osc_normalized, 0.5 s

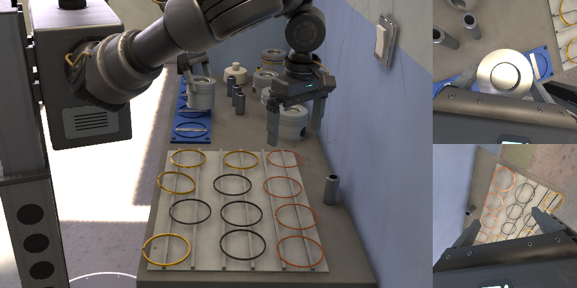R 419 -401 272, 0 0 -100, -97 -26 0, 110. L 461 287 113, 19 -38 -91, -79 -61 9, 99. Base. Camera -39 -1139 700, 32 82 -47, 93 -36 2

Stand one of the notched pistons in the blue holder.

[0.000, 0.000, 0.000, 0.000, 0.000, 0.000, -1.00, -0.087, 0.146, -0.108, -0.018, 0.012, -0.222, -0.51, 0.000, 0.000, 0.000]
